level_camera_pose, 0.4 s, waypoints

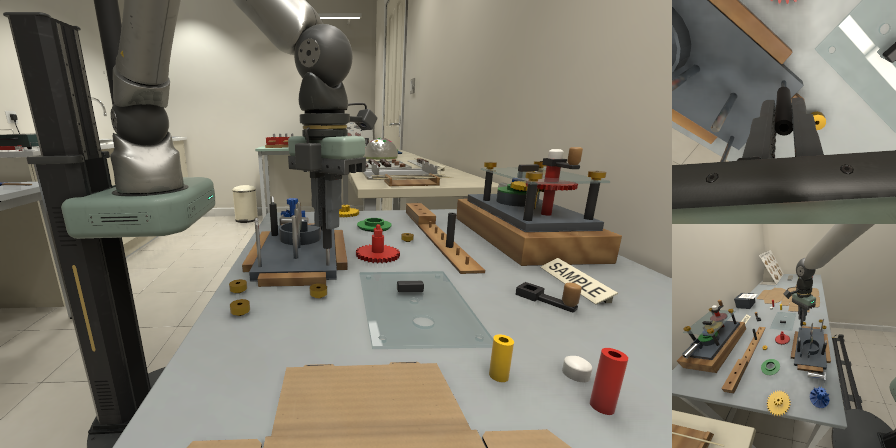R -16 138 507, 0 100 0, 75 0 -67, 13. Base. Camera 1029, 0 28 96, 100 1 0
R496535377500600500575500433013 B500500500

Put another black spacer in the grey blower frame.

R496542377500600500575500433000
